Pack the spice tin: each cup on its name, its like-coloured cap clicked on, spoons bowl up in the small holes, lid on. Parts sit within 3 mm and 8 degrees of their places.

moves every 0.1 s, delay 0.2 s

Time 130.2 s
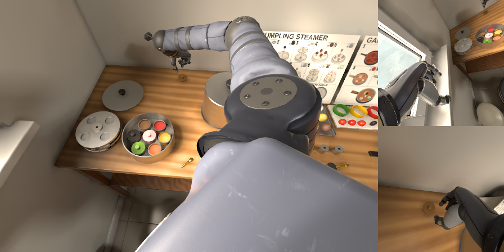C557 R489640428500600499561500579017t514525624i515570625m506543574r490540566l479539560e536563363 L386565232500600500528500404040t515491624i515416626m506456574r490460566l479461559e400549137 E444558

R500514501
hold
hold
hold
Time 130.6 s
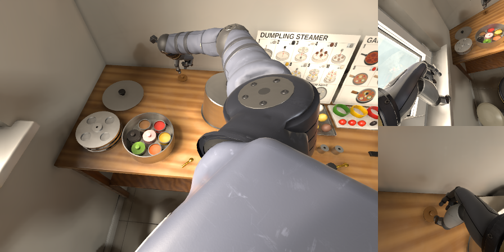C557 R491647433500600500564500576017t514525624i515570625m506543574r490540566l479539560e530568363 L386565232500600500528500404040t515491624i515416626m506456574r490460566l479461559e400549137 E444558

R501506500
R500513500
R500518500
R499519500
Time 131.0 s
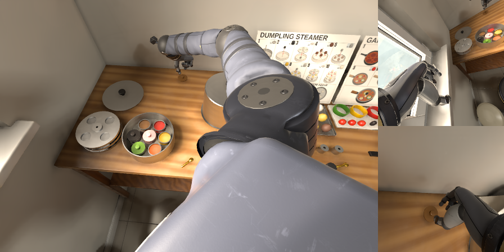C557 R491650433500600500565500576017t514525624i515570625m506543574r490540566l479539560e529569362 L385565233500600500528500404040t515491624i515416626m506456574r490460566l479461559e400549137 E444558

R500516500
R500512499t501503500i500496500
R500507500t501504500i500495500
R500503500i500495500
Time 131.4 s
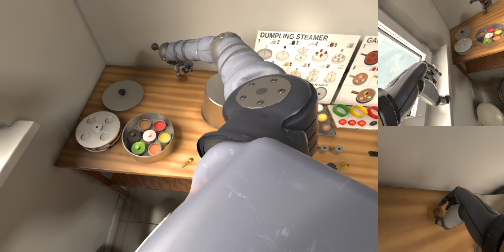C557 R491657433500600500564500576016t515525624i515569625m506543574r490540566l479539560e526573361 L386565232500600500528500404040t515491624i515416626m506456574r490460566l479461559e400549137 E444558

Rt500503501i500495500
Rt500503501i500495500
Rt500503500i500494500
Rt500506500i500494500
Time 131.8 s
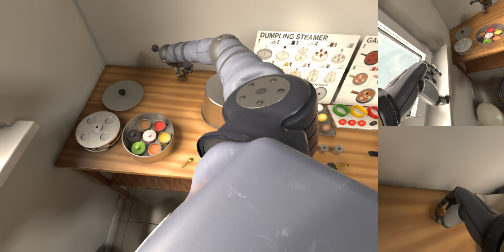C557 R491658433500600500564500576009t515529625i516563626m506543574r490540566l479539560e526573361 L386565232500600500528500404040t515491624i515416626m506456574r490460566l479461559e400549137 E444558

Rt500506500i501494500
Rt500505498i501495498m500500499l500500499
Rt501511496i502489496m500500497r500501498l500500498
R500501500t502517494i503483493r500500497l500500497
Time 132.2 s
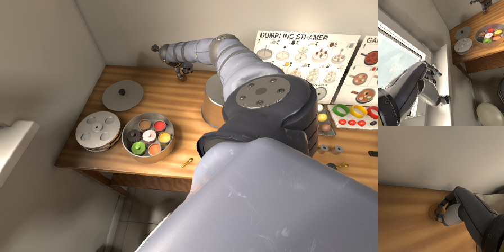C557 R491658433500600500564500576005t515531625i516560626m506543574r490540566l479539560e526573361 L386565233500600500528500404040t515491624i515416626m506456574r490460566l479461559e400549137 E444558

Rt502518494m501500497
Ri502483493m501500497r500500497l501501497
Rm500500497r500500497
Rm500500497l501501498
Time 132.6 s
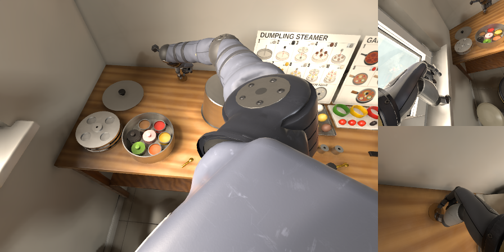C557 R491658433500600500564500576004t515532624i516559625m507543571r490540563l479540557e525573361 L386565232500600500528500404040t515491624i515416626m506456574r490460566l479461559e400549137 E444558

R500499499m500500497r500500497l500500498
R499493498
R498487494m500500497r500501497l500500498
R492484483500498500500e516486503
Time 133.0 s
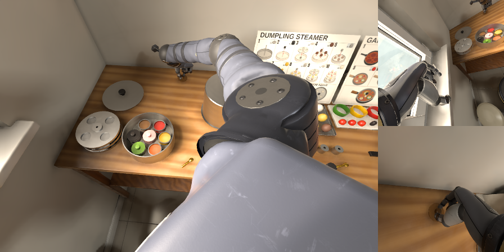C557 R491657432500600500564500576004t515532624i516559625m507544567r490540560l479540554e526573361 L386565232500600500528500404040t515491624i515416626m506456574r490460566l479461559e400549137 E444558

R486484470500496500500m500500497r500501498l500501498e517485504
R481484460500495500500
R478484456500495500500
R477485454499495500500m500501498r500501499l500501499
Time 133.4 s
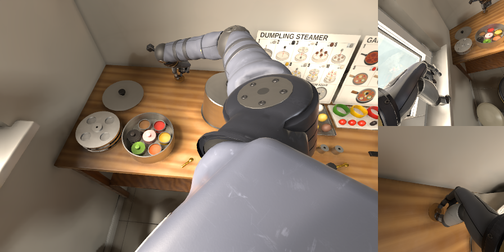C557 R486650421500600500561499580004t515532624i516559625m507544564r490541557l478541552e533567362 L385565232500600500528500404040t515491624i515416626m506456574r490460566l479461559e400549137 E444558

R477485453499494500500
R478485453500494500500
R478485453500495500500r499501499e495495502
R477485453499495500500
